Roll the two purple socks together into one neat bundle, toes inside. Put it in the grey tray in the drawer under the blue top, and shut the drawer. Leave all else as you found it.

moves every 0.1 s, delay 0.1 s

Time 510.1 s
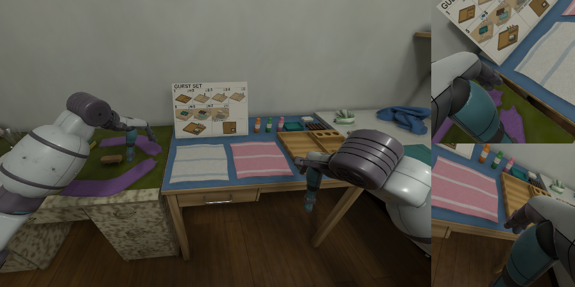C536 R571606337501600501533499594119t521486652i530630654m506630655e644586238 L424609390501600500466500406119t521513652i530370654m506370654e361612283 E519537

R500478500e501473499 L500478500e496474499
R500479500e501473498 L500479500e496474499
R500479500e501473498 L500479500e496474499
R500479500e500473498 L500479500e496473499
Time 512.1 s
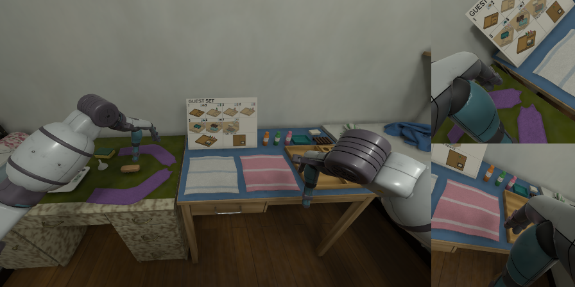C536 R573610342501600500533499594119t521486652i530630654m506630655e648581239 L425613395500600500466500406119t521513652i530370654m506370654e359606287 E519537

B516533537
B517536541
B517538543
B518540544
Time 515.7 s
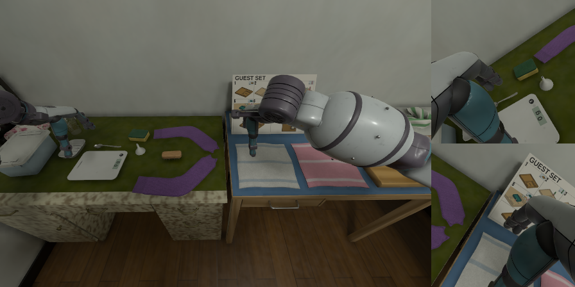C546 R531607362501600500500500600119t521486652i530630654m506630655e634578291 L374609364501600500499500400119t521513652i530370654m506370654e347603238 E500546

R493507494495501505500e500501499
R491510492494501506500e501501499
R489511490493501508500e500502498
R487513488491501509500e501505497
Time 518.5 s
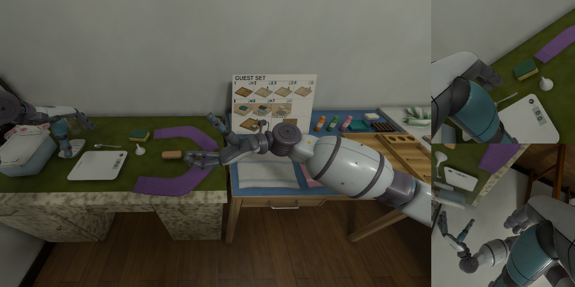C546 R489588344415449513448579466119t521486652i530630654m506630654e638594275 L374609364501600500499500400119t521513652i530370654m506370654e347603238 E500546

R514489540460518515500e503503493
R516492540460519515500e503501494
R517497538460519514500e503501495
R518503535459518513500e503500496
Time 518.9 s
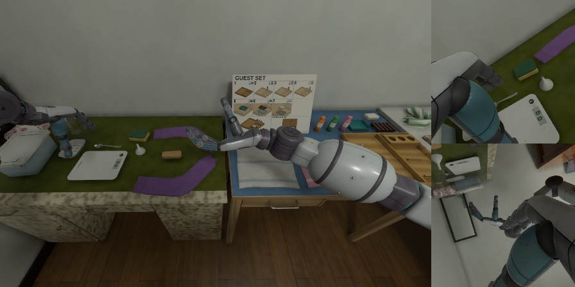C546 R495583363436453561424540450119t521486652i530630654m506630654e640594273 L374609364501600500499500400119t521513652i530370654m506370654e347603238 E500546

R518510530459517512500e502500497
R518516525459517511500
R517521519459516510500
R517524514460516509500e501500498
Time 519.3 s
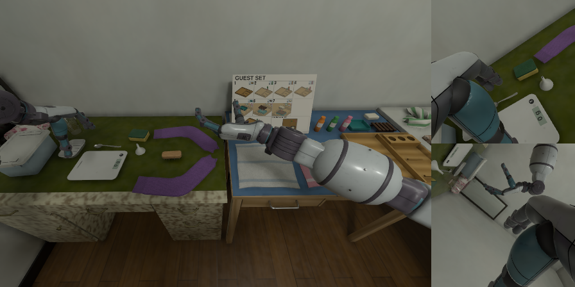C546 R504588377460489591408498460119t521486652i530630654m506630654e641593272 L374609364501600500499500400119t521513652i530370654m506370654e347603238 E500546

R517525508462515508500e500502498
R516526502464514507500e499503499
R515525498466513505500e499502500
R513522494467511504500e498501501
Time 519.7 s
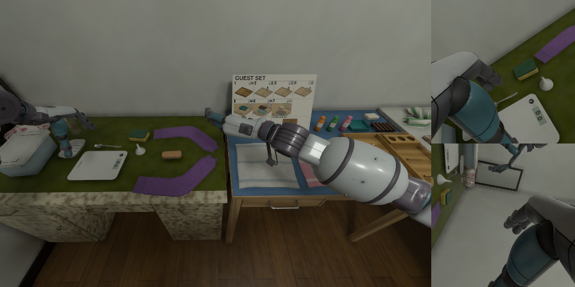C546 R512600380479535591405472489119t521486652i530630654m506630654e641593271 L374609364501600500499500400119t521513652i530370654m506370654e347603238 E500546

R513520491469510504500e498501501
R512518488471510503500e499502501
R511516485473509502500e498502502
R510512483475508501500e498501502
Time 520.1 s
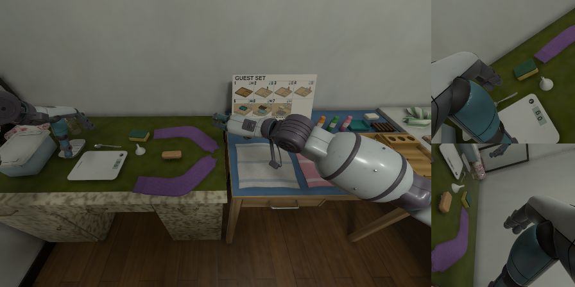C546 R518611376489570570407468517119t521486652i530630654m506630654e641594271 L374609364501600500499500400119t521513652i530370654m506370654e347603238 E500546

R510511482476507501500e498501501
R508509481478507501500e498502502
R507508480479506500500e498502502
R506506479481504499500e498502502
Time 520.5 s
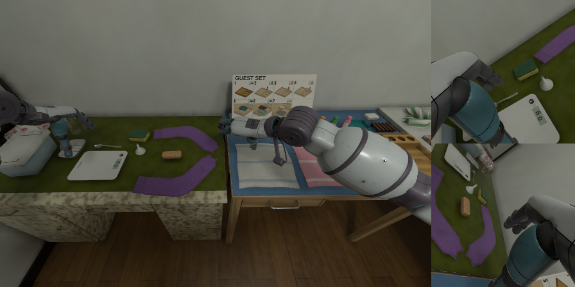C546 R522616367493589544411475537119t521486652i530630654m506630654e640595272 L374609364501600500499500400119t521513652i530370654m506370654e347603238 E500546

R506503480483503499500e498501502
R505503480484503499500e498502501
R504501482486503500500e498501501
R504500484488502499500e498501501
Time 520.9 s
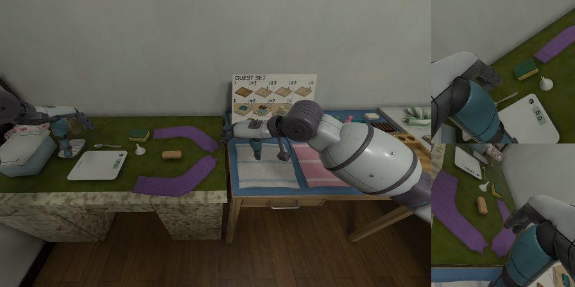C546 R524619358495597522413485547119t521486652i530630654m506630654e639596272 L374609364501600500499500400119t521513652i530370654m506370654e347603238 E500546

R504500486489501499500e499501502
R503499488491501499500e499501502
R502500491493501499500e499500502
R502500493495500499500e499500501
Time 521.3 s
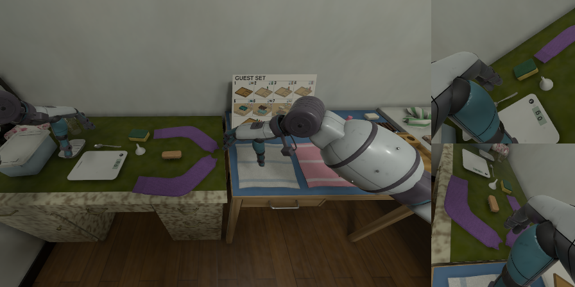C546 R526619351496600507414493551119t521486652i530630654m506630654e639596272 L374609364501600500499500400119t521513652i530370654m506370654e347603238 E500546

R501499496497500500500
R501500497498500500500
hold
hold
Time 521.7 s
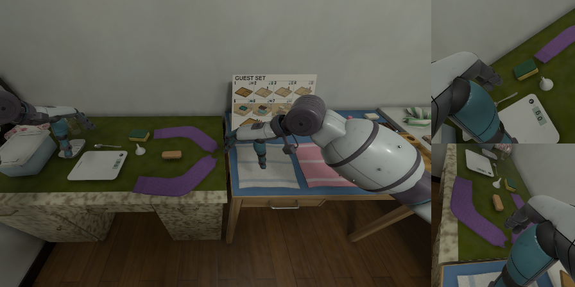C546 R526619349497600502414496551119t521486652i530630654m506630654e639596272 L374609364501600500499500400119t521513652i530370654m506370654e347603238 E500546

hold
R483504508t500503501i500497501m500496500 L520508491500501500500t500497501i500503501m500503500
R467508516t500506501i500493501m500493500 L539516481501502500500t500494501i500507501m500507500
R456511520t500510501i500490501m500490500 L550522476501502500500t500490501i500510501m500510500
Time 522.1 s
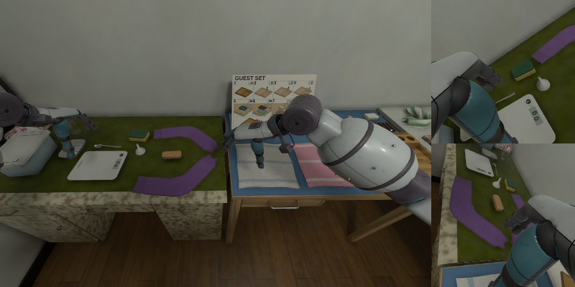C546 R522620351497600502414496551119t521488652i530628654m506628654e637597274 L379611362501600500499500400119t521512652i530372654m506371654e347603238 E500546

R457510521t500511501i500490500m500490500 L549521476501502500500t500489500i500510500m500511500
R457510521t500511500i500491500m500489500 L550521476501503500500t500489500i500509500m500511500
R458510520t500511500i500490500m500489500 L550521475501503500500t500490500i500510500m500511500
R458510520t500510500i500490500m500489500 L550521476t500490500i500511500m500511500
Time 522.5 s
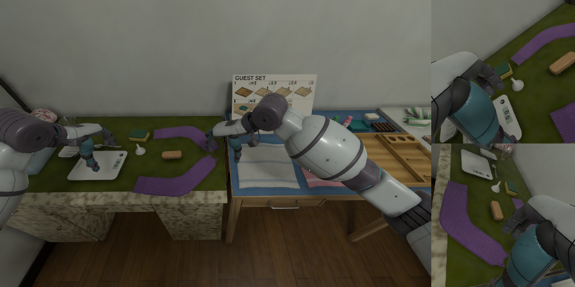C546 R506624359497600501414497551093t522501654i530615655m506615654e622604286 L399620351500600502495502400093t522499653i530385655m506385654e351611231 E500546

R459513521t500510500i500489500m500489500 L548522478501502499500t500489500i500510500m500511500e518522491
R463520522t500511500i500490500m500489500 L542529484501502499500t500488500i500510500m500511500
R470529523t500510500i500489500m500489500 L534535492501502500500t500489500i500510500m500511500
R482536522501501500500t500509500i500489500m500489500 L521539503t500490500i500511500m500511500
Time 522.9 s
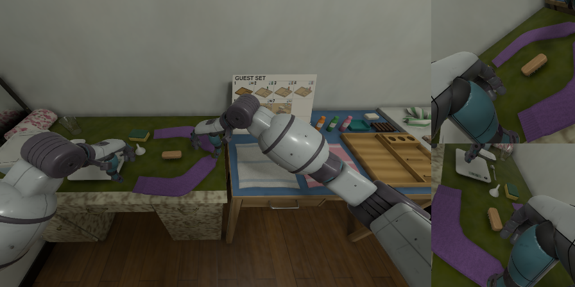C546 R490631368497600501414497551067t522514653i530601655m506601654e606608295 L417630344500600503493503400067t522485653i530398655m506399654e358620227 E500546

R491539519t500509500i500495500m500495500 L510540511t500491500i500506500m500505500
R498541518t500508500i500495500m500495500 L503540515500501499500t500498500i500505500m500505500
R499541517t500502500i500496500m500497500 L501540516t500498500i500504500m500503500
R500541517t500498500i500499500m500499500 L499540517t500502500i500501500m500501500
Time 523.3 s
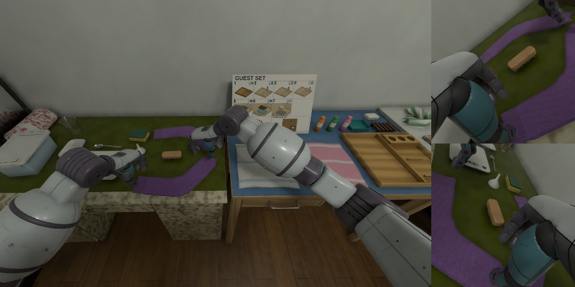C546 R486646376498600501415497552048t522524654i530593655m506593654e598612296 L422646348500600503492503400050t522477653i530407655m506407654e364626225 E500546

R500539515t500504499i500495499m500498499 L499538516t500494499i500505499m500502499
R501526510t500501500i500499500m500499500 L499525510t500499500i500501500m500501500
Rt500503500i500497500 Lt500499500i500502500
Rt500507499i500496499m500497500 Lt500493499i500504499m500503500
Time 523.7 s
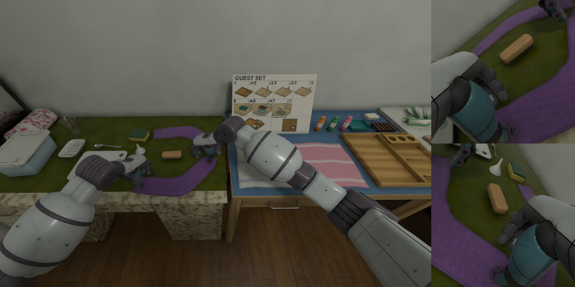C546 R486659381497600501414497552044t522525653i530589655m506591654e595616294 L422659353500600503492503400044t522475653i530411655m506410654e368630225 E500546

Rt500501500i500501500m500499500 Lt500499500i500499500m499500500
Rt500499500 Lm500499500
R500501501m500501500 L499500501
hold
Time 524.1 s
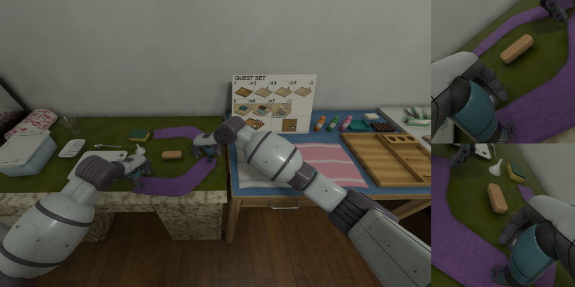C546 R487659381497600502415497552042t522527653i530590655m506589654e595616294 L422659353500600504492504400043t522473653i530410655m506410654e368630225 E500546

L499500501
L500500501
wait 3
R504499495 L502500497
R511499487 L507499491
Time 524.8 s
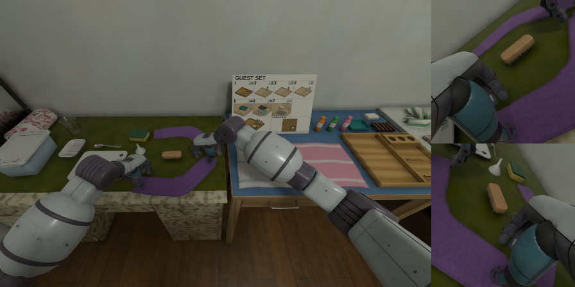C546 R487659381497600502415497552044t521526653i530590655m506590654e595616294 L421659353500600504492504400044t522474653i530410655m506409654e368630225 E500546

R513502485500500501500 L509502489
R508508491 L506508493
R502510498 L501511498
R498509501 L499508501
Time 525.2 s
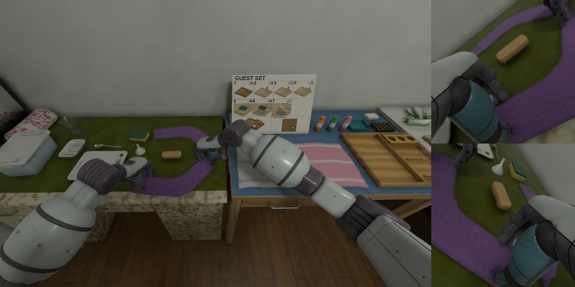C546 R490660377496600502415496552044t521526653i530590655m506590654e599618291 L424660350500600504492504400044t522474653i530410655m506409654e369631223 E500546

R499505501 L499504501500499500500
R500503500 L500502500
L501502499
R500502500 L501502500
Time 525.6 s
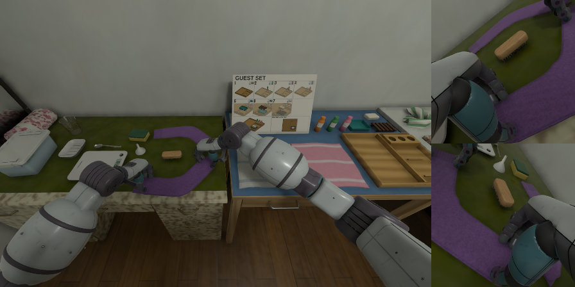C546 R490662377497600502415496552044t521526653i530590655m506590654e599618290 L424662350500600504493504400044t522474653i530410655m506409654e370631222 E500546

L500503500
R500503500 L500503500
R500503500 L500503500
hold
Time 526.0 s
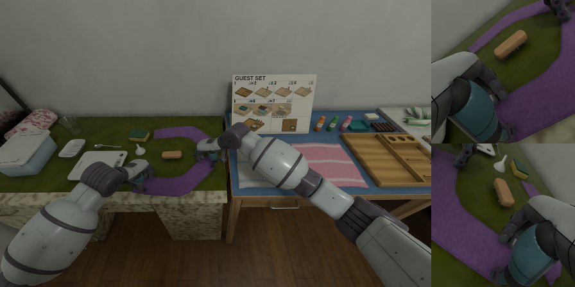C546 R490662377497600502415496552044t522526653i530590655m506590654e599618290 L424663350500600504493504400044t522474653i530410655m506409654e370632222 E500546

Rt500499500
hold
R500502500t500503500i500496500m500497500 Lt500497500i500504500m500503500
Rt500504500i500495500m500495500 L500502500t500496500i500505500m500505500
Ri500495500 Li500505500
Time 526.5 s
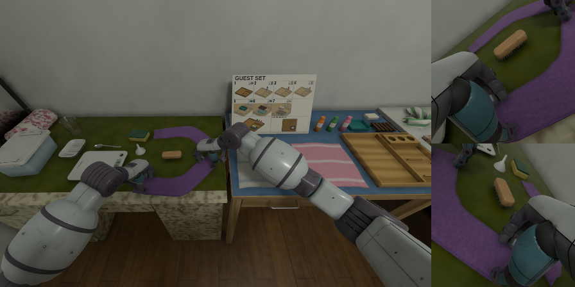C546 R490663377497600502415496552041t521527653i530588655m506589654e599618290 L424663350500600503493503400042t522473653i530412655m506411654e370632222 E500546

Rt500504500i500495500m500495500 L500502501t500496500i500505500m500505500
Rt500504500i500495500m500496500 Lt500496500i500505500m500505500
Ri500495500m500496500 Li500505500m500505500
Rt500504500i500494500m500495500 Lt500496500i500506500m500505500
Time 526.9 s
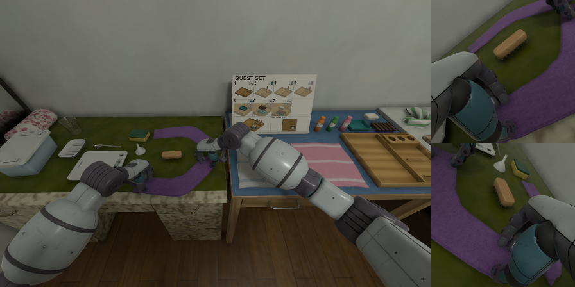C546 R490663377497600502415496552031t521531653i530582655m506583654e599618290 L424663350500600503493503400032t522470653i530418655m506417654e370632222 E500546

R500503501t500504500i500494500 Lt500496500i500506500m500505500
Rt500504500i500494500m500495500 Lt500495500i500506500m500505500
Rt500504500i500494500m500495500 Lt500495500i500506500m500505500
R499502500t500504500i500494500m500495500 Lt500495500i500506500m500505500
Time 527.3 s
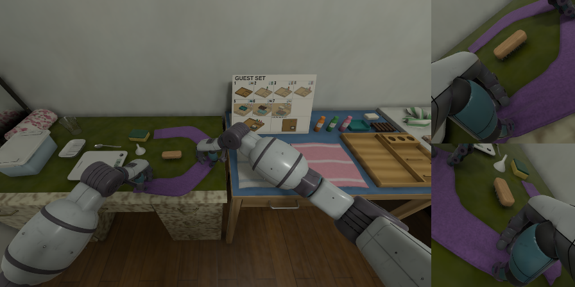C546 R490663377497600502415496552022t521534653i530575655m506577654e599618290 L424663350500600503493503400023t521467653i530425655m506423654e370632222 E500546

Rt500505500i500494500m500495500 Lt500495500i500506500m500505500
Rt500505500i500494500m500495500 Lt500494500i500507500m500505500
Rt500505500i500494500m500495500 Lt500494500i500507500m500505500
Rt500505500i500493499m500495500 Lt500494500i500507499m500505500
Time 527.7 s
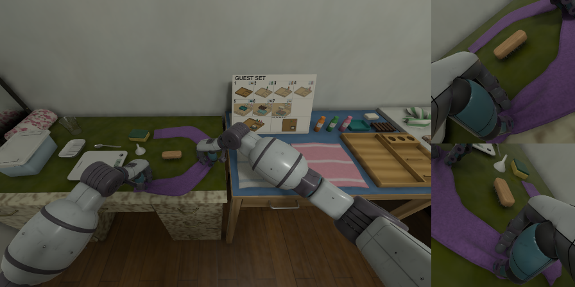C546 R490663377497600502415496552010t521539653i530568655m506571654e599618290 L424663350500600503493503400012t521462654i530431656m506429655e370632222 E500546

Rt500505500i500493499m500495500 Lt500494500i500507499m500505500
R500503501t500505500m500495500 Lt500493500m500505500
Rt500505500m500495500 Lt500493499m500505500
Rt500506500m500495500 Lt500492499m500505499
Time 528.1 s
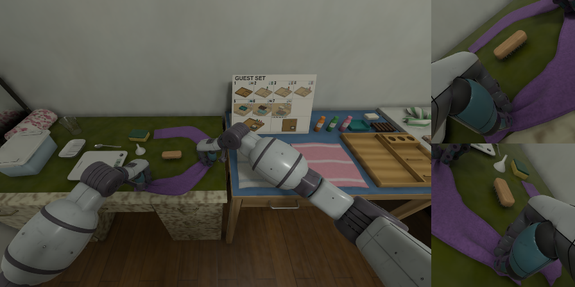C546 R490663377497600502415496552000t521544653i530562655m506565655e599618290 L424663350500600503493503400001t521457654i530437655m506435655e370632222 E500546

R500502500t500506500 Lt500492499
Lt501491498i500506498
Rt501514496i500491497m500496498 Lt502478492i499515494m500506497
R500503501t503525490i499483493m501492496 Lt504467486i498522490m501510495
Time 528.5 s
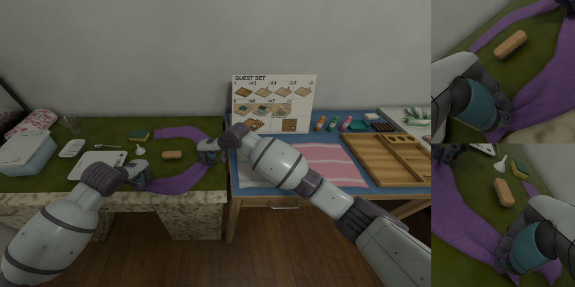C546 R490663377497600502415496552000t521547654i530562655m506561655e599618290 L424663350500600504493504400000t521455654i530437655m506438654e370632222 E500546

Rt505533485i498478490m501489494 Lt504465484i498524489m501511494
Lt505469486
R500502500
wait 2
R500503500
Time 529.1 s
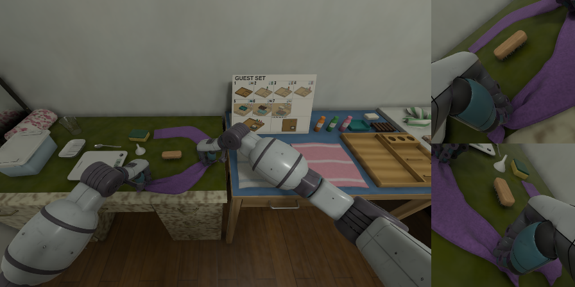C546 R490663377496600502415496552000t520551653i531559654m507558653e599619290 L424663350500600504493504400000t519448652i530441654m506440654e370632222 E500546

hold
hold
hold
hold
R500502500
hold
hold
R500503500
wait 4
R500502500
hold
hold
R500503500
hold
hold
hold
R499488497500504500500 L502488498
R499473495499509500500 L505474497499499500500
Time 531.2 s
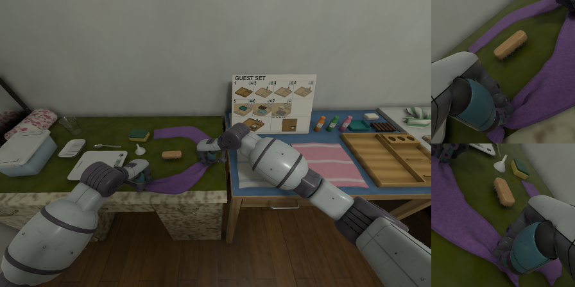C546 R490663377496600502415496552000t520551653i531559654m507558653e599619290 L424663350500600504493504400000t519449652i530441654m506440654e370632222 E500546

R499461494500512500500 L506463497500498500500
R500461494500513500500 L506462497
R500461496500514500500 L505462497500498500500
R501462498499515499500 L504462499499498500500
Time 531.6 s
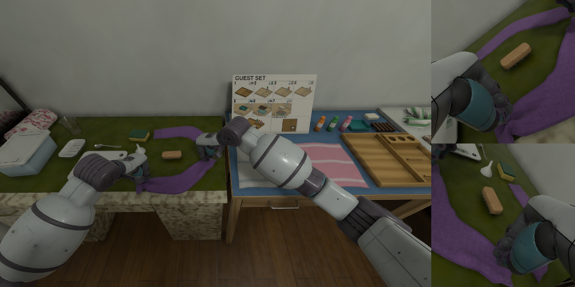C546 R490650375497600502423496564000t520551653i531559654m507558653e600618290 L426650349500600504494504400000t519448652i530441654m506440654e369631226 E500546

R502462499499515499500t502499500i499504500m499506501 L503462500499498500500t504489496i499504497m500500498
R502462500500516499500 L503462501499498500500
R503462500500516500500t502503499i499500499m500504500 L503462501500498500500t505484495i499508496m500502498
R503464501500515500500t504521492i499486494m500495497 L503464501500498500500t505477491i499515493m501506497
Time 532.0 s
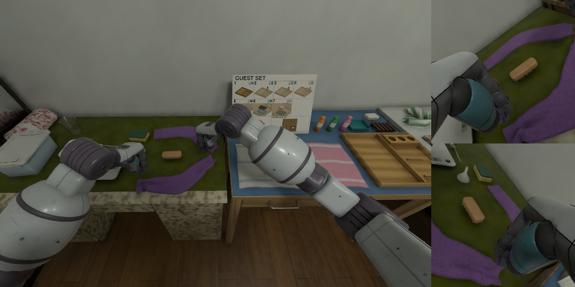C546 R491634374498600503439496579000t520551652i530563654m506562654e598616292 L428635349500600504497504400000t519448652i530438654m506438653e368629234 E500546

R502476501500509499500t503514495i499491496m500496498e495492510 L501477501t504486494i499510495m500504498
Rt502505498i500496498m500499499e498495507 L501491500t503494497i499505497m500502499
Rt501498500i500501500m500501501 Lt502502500i499500500m499499501
R500501500499500500500 L500500500t501503501i500499501
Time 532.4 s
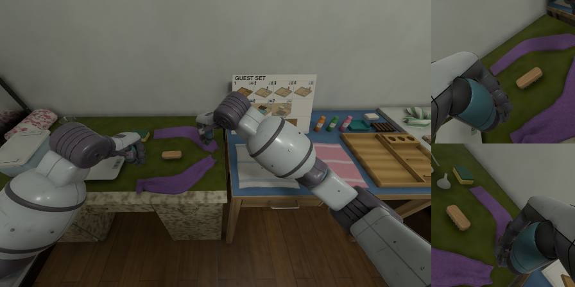C546 R491624374498600504451496587000t519553652i530563654m505563653e596614296 L428625349500600504499504400000t519446651i530437654m506437653e368627240 E500546

Lt501503501i501499501m500498501
R500500500500500500500 Lt501502500m500499500
hold
Lt502495498i500504498m500502499
L501501499t503483494i499511495m501506497
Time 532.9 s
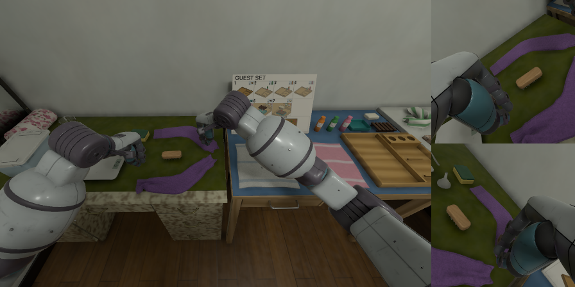C546 R491624374498600503451496587000t519551652i531564654m505563654e596614296 L428624349500600504499504400000t519450652i531436655m505436654e368627240 E500546

Lt504473488i498518491m501510495
Lt503479491i498513494m501507496
Lt502489495i496507497m500504498
Ri499499500 Lt501501500i496497501m500502499
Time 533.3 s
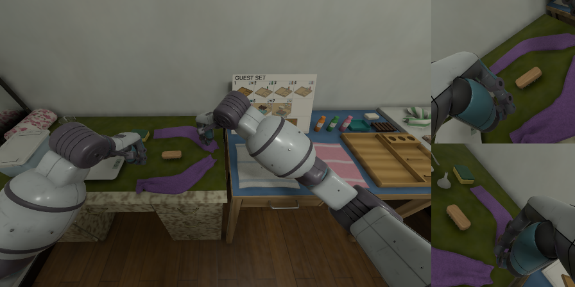C546 R491624374498600503451496587000t519551652i531564654m505563654e596614296 L429624349500600504499504400000t520441648i534443652m505437654e368627240 E500546

Rt502501500 Lt500508502i499495502m500500501
R499505500500497500500t502499500i500501500m500502500 L500505500t501510502i500493502m499497501
R499514501500492500500t501488501i500512501m500513501 L499514501500501500500t500521503i502483504m498487502
R498522502500488500500t501477501i501519501m499521502 L498521501t500532503i503474504m499475502
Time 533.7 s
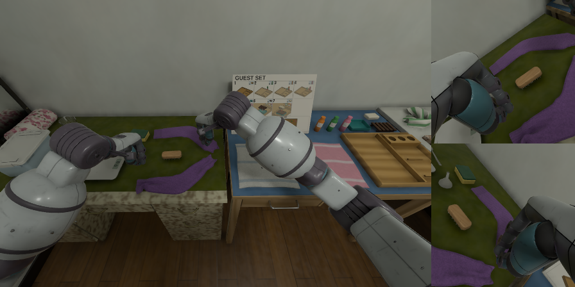C546 R491625374498600503448496585000t520550652i530565655m505564654e596614296 L429626349500600504499504400000t518444648i532438653m504435654e368627240 E500546

R498524503500486500500t501476501i500521501m500523501 L498523501500502500500t501529502i501477502m500476501
R498524503500485500500i500518499m501515499 L498524501500502500500t501518501i500480500m502484499
R498524503500485501500i499510499m501509499 L498524502500502500500t501507501i498490499m502493499
R498525503500486501500t500498500 L498523501500502500500t501501501i497496499
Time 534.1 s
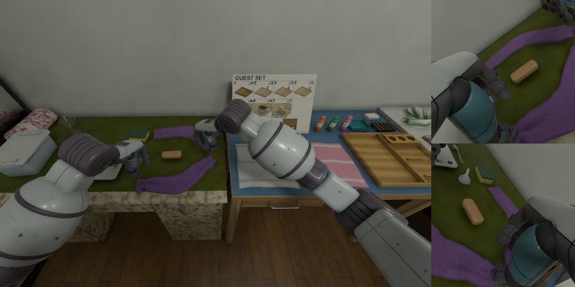C546 R490635375498600502432497573042t521526653i531588655m506588655e598615294 L428635349500600503496503400047t519477652i534409657m504410655e368628235 E500546

R498524503500486501500m500502500 L498523501500502500500
R497524503500487500500 L498523501500502500500i498501499
R497524502501488500500 L499523501500502500500t501499500
R498523501500490500500 L499522501
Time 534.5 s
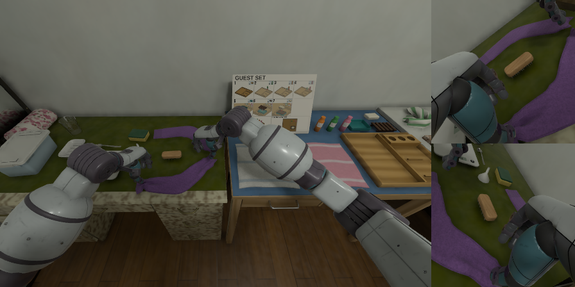C546 R489645377498600502419497559046t521525653i530591655m506591655e599615294 L427644350500600503493503400048t520477653i531408655m505408655e369629230 E500546

R500520501500493500500 L499520500500501500500
R500517501 L499517500t501499501i500501500
R500517500500499501500 L499517500
R499517500 L500517500m500501499
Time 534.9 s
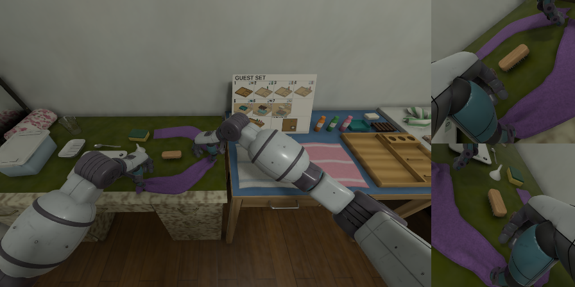C546 R489653377498600502415497552046t521525653i530591655m506591655e598616293 L427652350500600503492503400047t520476653i530408655m505408655e369631227 E500546

R500516501e500502497 L501516500
R500513500 L501513500
hold
hold
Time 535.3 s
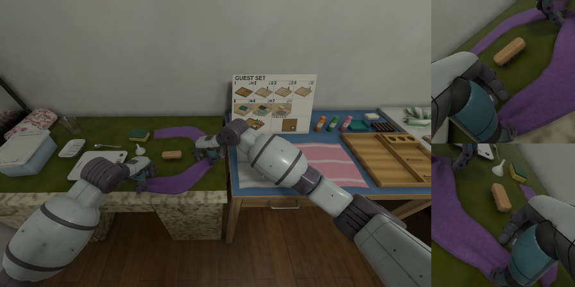C546 R489659377497600502414496552046t521525653i530591655m506591655e598618291 L427658350500600503492503400046t521475654i530409655m505409654e371632225 E500546

hold
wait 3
R501500500
hold
hold
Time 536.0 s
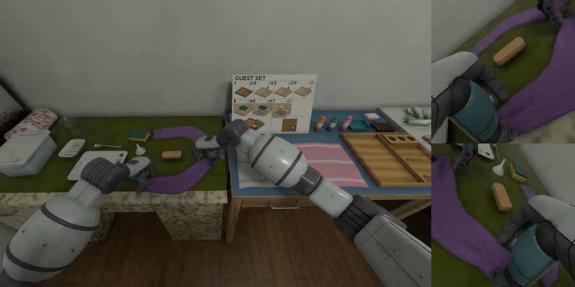C546 R489659377497600502415496552046t521525653i530591655m506591655e598618291 L427658350500600503492503400046t521475654i530409655m505409654e371632224 E500546

hold
R500502500t500501500m500499500 L501502500t501496500i500503500m500503501
R499506500t501506499i500497499m500498499 L502506500501500500500t501494499i499505499m500501500
R499510500t500502500i500499500m500498500 L503510500t500498499i500503499
R499512500t500503500i500498500m500499500 L502512500t500498500i500502500m500501500
R500510501t500507499i500495500m500497500 L501510500t500501500i500499500
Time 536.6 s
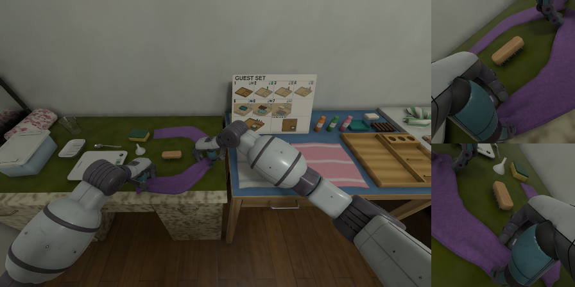C546 R489661377497600502414497552041t522528653i530589654m506590654e597618291 L427661350500600503492503400039t522471653i530413654m505411654e372633223 E500546

R500507500t500499500i500501500m500499500 L500506500m501500500
Rt500503500i500499500m500498500 L500504500t500495499i500504499m500502499
R499504500t500505500i500497500m500498500 Lt501493499i500506499m500503499
R499503501t501503500i500497500 Lt501494499
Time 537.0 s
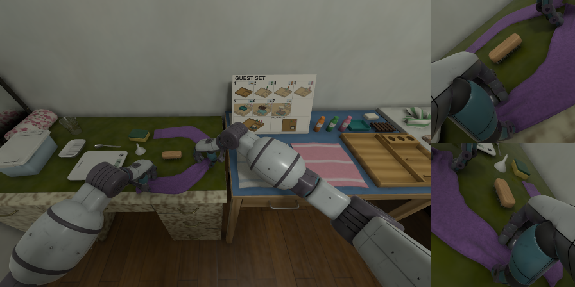C546 R489663377497600502414497552037t521530652i530588654m506588654e597619291 L428663350500600504492504400038t521470653i530413654m506412654e372634223 E500546

Rt501502500 L499503502t501496500i500502500m500501500
Rt501509498i500494499m500496499 L499502502t501490498i500505499m500503499
R500502500t502520495i500488497m500492498 Lt502480495i500512497m500507498
Rt503529491i500481495m500489497 Lt503473491i500517495m501510497
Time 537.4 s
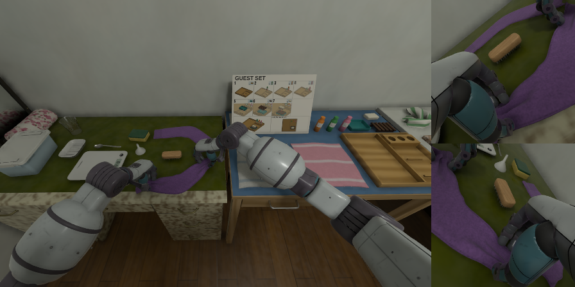C546 R489663377497600501414497552031t521534652i530584654m506585654e597619291 L428663350500600503492503400028t522465652i530419653m506414654e372633223 E500546

Rt503524492i500484495m500490497 L500501500t502478493i500515496m501509498
R500500500i499489497m500492498 L500501500i499511497m500507499
R500501500t501513496i499489497m500494499 Lt501486495i499513496m500506499
R500502501t501513495i499487496 L500502500t502484494i499515495m500506499
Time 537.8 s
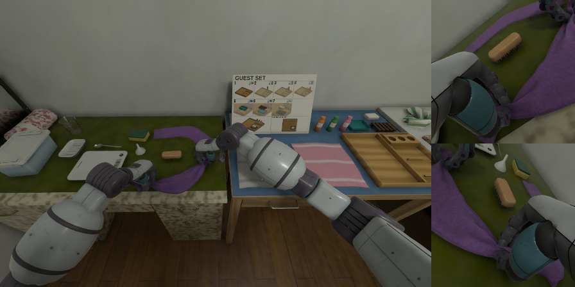C546 R489663377497600502414497552000t523553648i530573652m506574651e597619290 L428664350500600504492504400002t523449649i530427652m506424651e372634223 E500546

R500502501t502515494i500485495m500495499 Lt502483493m500506499
Rt502516494i500484495m500495499 L500503500t502482493i500516495
R500503500m500495499 Lt502481493i500517494m500505499
R500503500500499499500t502518493i499483494m501495499 Lt502481492i500518494m500505499
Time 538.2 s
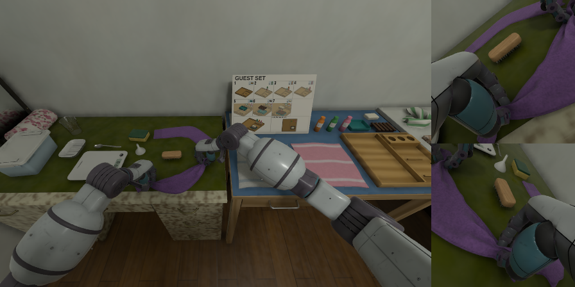C546 R489663377497600502414496552000t523554648i530573653m506570651e597619290 L428664350500600504492504400000t523449649i529428653m506428652e372634223 E500546

Rt502519492i499482493m501495498 Lt502480491m500506498
Rm501495498 Lt502479491i499519493m500506498
Ri500481493m500495498 L500503500
Lt502478491i499519493m501506498
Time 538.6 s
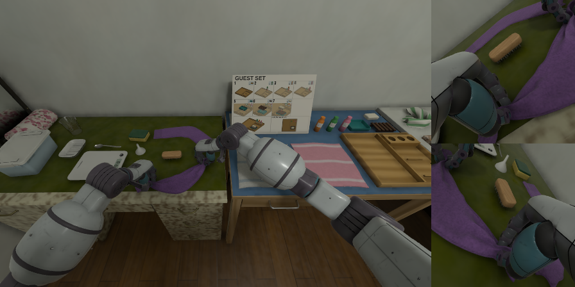C546 R489663377497600502414496551000t523554649i529573653m506569651e597619291 L428663350500600504492504400000t523449650i530428654m506430652e372634223 E500546

Rt502520492 Li500520492
Rm500495498
Lt502477490m500506498
R500503500t502521491i499480492m500494498 Li498520492
